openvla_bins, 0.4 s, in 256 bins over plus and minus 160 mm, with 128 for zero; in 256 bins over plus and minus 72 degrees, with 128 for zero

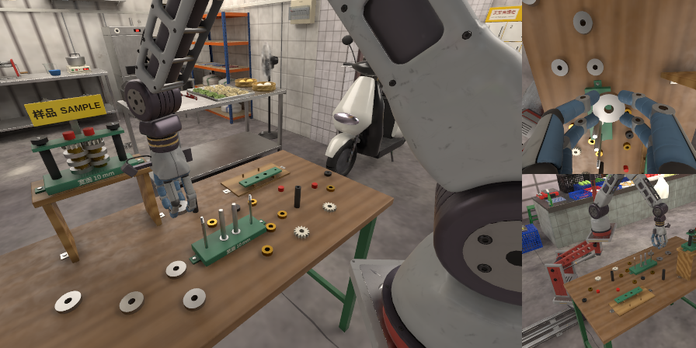R -198 74 610, 2 87 49, -63 -37 68, 25, tips 19 -20 146, 18 21 146, -18 23 146, -18 -23 146. Base. Camera 516, -2 -87 -49

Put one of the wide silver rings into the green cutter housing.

187 117 145 128 128 128 20 128 128 128 128 128 128 128 128 128 128 128 128 128 128 128
